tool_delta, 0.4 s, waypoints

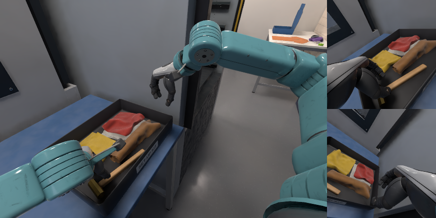R -4 262 425, -6 100 6, -66 -8 75, 38, tips 15 20 124, 21 73 125, 4 74 125. L -177 401 257, 23 95 19, 74 -5 -67, 32, tips 15 -23 124, 21 -70 126, 4 -71 125. Base. Head -41 36. Camera 470, 0 58 81, 100 0 0

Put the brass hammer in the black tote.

R500500500500500500501t500500500i500501500m500500500 L497500448500499501500t500500500i499500500m500500500 B500500500 E500500
